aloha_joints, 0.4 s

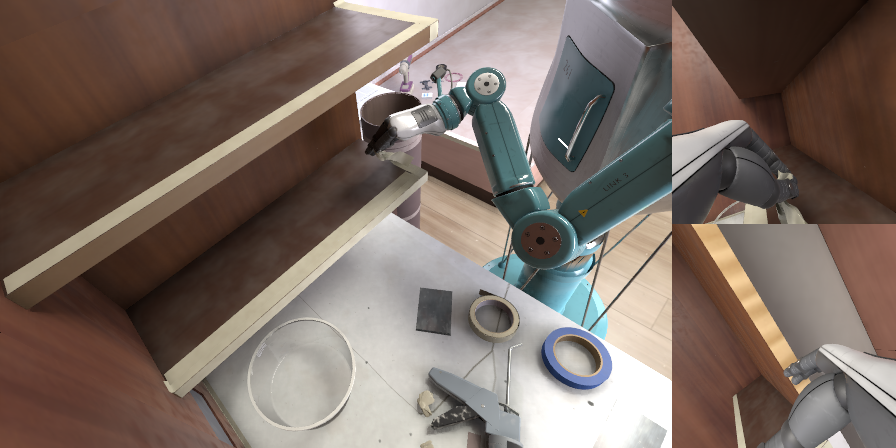R joints 101 43 -29 104 -93 77 -83, 440 -126 756, 10 95 -28, 100 -9 3, 96, tips 15 -12 123, 21 106 124, 4 106 125. L joints 42 11 -58 119 144 103 -88, 519 74 329, 72 -12 -68, -58 -65 -50, 0, tips 13 -42 124, 17 -51 125, 6 -45 63. Torso joints 359. Camera 502 651 777, 14 -65 -75, -99 -3 -16
[0.731, 0.199, -1.013, 2.085, 2.511, 1.792, -1.533, 0.00, 0.013, -0.042, 0.124, 0.017, -0.051, 0.125, 0.006, -0.045, 0.063, 1.764, 0.743, -0.514, 1.817, -1.632, 1.344, -1.443, 1.00, 0.015, -0.012, 0.123, 0.021, 0.106, 0.124, 0.004, 0.106, 0.125, 0.359]

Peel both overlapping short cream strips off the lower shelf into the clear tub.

[0.617, 0.299, -0.895, 2.192, 2.434, 1.678, -1.584, 0.00, 0.017, -0.063, 0.115, 0.021, -0.030, 0.116, 0.006, -0.045, 0.063, 1.762, 0.742, -0.515, 1.818, -1.633, 1.344, -1.442, 1.00, 0.015, -0.012, 0.123, 0.021, 0.106, 0.124, 0.004, 0.106, 0.125, 0.359]
